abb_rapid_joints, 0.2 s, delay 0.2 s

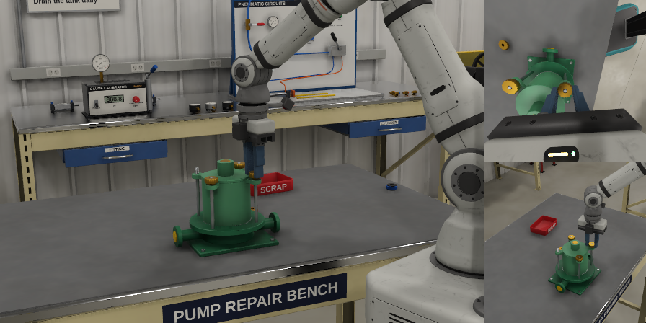R joints -10 23 103 0 53 111, 563 92 173, 0 0 -100, -98 18 0, 28. Torso joints 569. Camera -557 1069 544, 74 -63 -23, -65 -76 -2
MoveAbsJ [-10.5,23.4,103.4,-0.3,53.4,111.2], vmax, fine, tool0;
g_MoveTo 28.1;
Set_torso [569.0];

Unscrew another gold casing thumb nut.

MoveAbsJ [-10.5,23.4,103.5,-0.4,53.2,68.2], vmax, fine, tool0;
g_MoveTo 18.2;
